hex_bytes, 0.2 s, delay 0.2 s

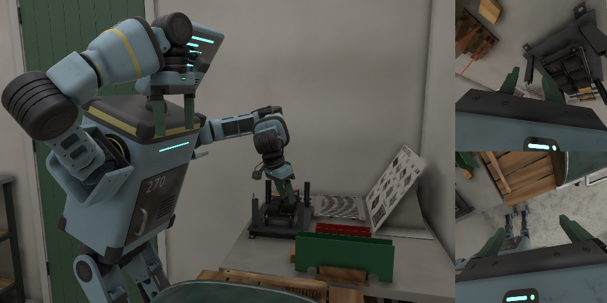R -118 90 823, 0 100 0, -41 0 -91, 110. L 193 369 1178, 35 93 15, -39 0 92, 47. Base. Camera 532, 0 18 98, 100 2 0

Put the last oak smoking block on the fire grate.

80080080080080080000085C6647EC8C174797091E800800800
